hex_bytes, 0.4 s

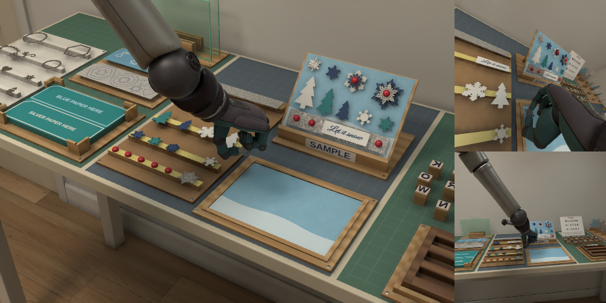R 18 609 846, 4 100 2, 89 -5 46, 6, tips 18 31 106, 18 62 108, 7 44 68, -10 41 60, -22 40 54. Base. Camera 644, -1 58 81, 100 2 0

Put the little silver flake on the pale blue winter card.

79886186A800800800F81800800800800800800800800800800800800800800800800800800
